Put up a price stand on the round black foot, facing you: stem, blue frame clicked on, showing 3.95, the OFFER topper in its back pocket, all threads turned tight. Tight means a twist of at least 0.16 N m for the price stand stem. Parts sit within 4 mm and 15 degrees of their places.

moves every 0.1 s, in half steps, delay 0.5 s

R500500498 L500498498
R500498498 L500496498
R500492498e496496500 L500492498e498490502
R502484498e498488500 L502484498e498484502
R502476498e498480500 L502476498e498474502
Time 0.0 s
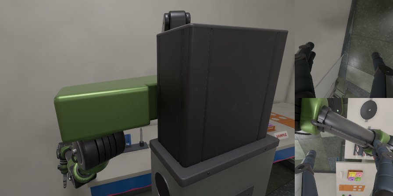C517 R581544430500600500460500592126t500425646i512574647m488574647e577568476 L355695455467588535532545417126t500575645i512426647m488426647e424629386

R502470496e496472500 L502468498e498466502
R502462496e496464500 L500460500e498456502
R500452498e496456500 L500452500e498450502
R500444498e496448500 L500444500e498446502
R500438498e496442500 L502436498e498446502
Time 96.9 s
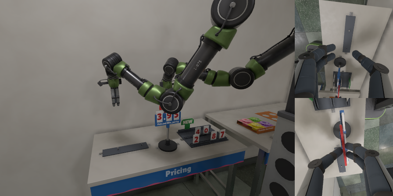C517 R532571468503600493525493403008t500487646i512512647m488513647e616530427 L455563447500600500473500596037t500528646i512473647m488473647e530549401

R636492510506498501500
R632496511506498501500
R619496508504498502500
R603496508504498500500
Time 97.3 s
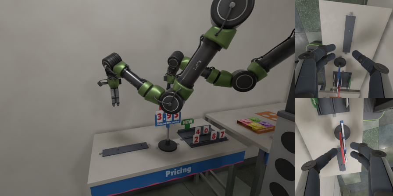C517 R543563470501600495525495403029t500476646i512523647m488523647e623536426 L455563447500600500473500596037t500528646i512473647m488473647e530549401

R577496504
R553498503502500500500
R530498501
hold
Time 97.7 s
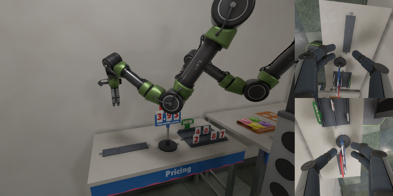C517 R562562471500600498526498403030t500476646i512524647m488523647e634545425 L455563447500600500473500596037t500528646i512473647m488473647e530549401

R506498499
hold
hold
hold
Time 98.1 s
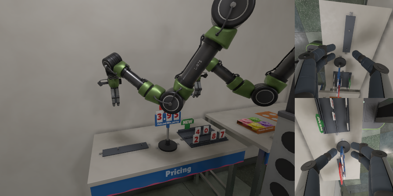C517 R574561472500600500527500404030t500476646i512524647m488523647e644551423 L455563447500600500473500596037t500528646i512473647m488473647e530549401

hold
hold
hold
hold
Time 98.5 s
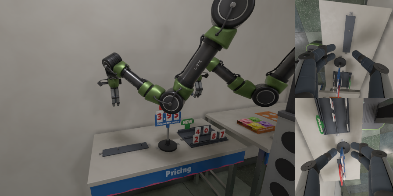C517 R575561473500600500526500404030t500476646i512524647m488523647e645551423 L455563447500600500473500596037t500528646i512473647m488473647e530549401

hold
hold
hold
hold
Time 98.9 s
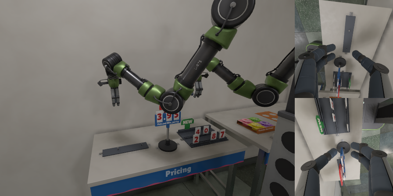C517 R575561473500600500526500404030t500476646i512524647m488523647e645551423 L455563447500600500473500596037t500528646i512473647m488473647e530549401

hold
hold
hold
hold
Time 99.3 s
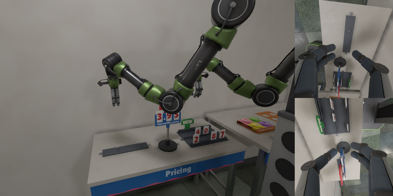C517 R575561473500600500526500404030t500476646i512524647m488523647e645551423 L455563447500600500473500596037t500528646i512473647m488473647e530549401

done
